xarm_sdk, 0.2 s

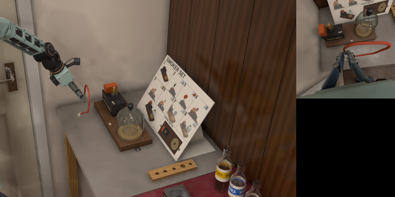R 485 216 187, 50 6 -86, 12 -99 0, 14. Base. Camera 107 -1345 1261, 33 76 -56, 92 -38 3
arm.set_servo_cartesian([485.4, 216.5, 187.3, 179.7, -30.1, 7.0])
arm.set_gripper_position(84)
base.move(0.0, 0.0, 0.0)

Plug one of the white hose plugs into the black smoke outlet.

arm.set_servo_cartesian([506.3, 232.0, 160.3, 179.8, -30.2, 6.8])
arm.set_gripper_position(50)
base.move(0.1, 0.0, 0.0)
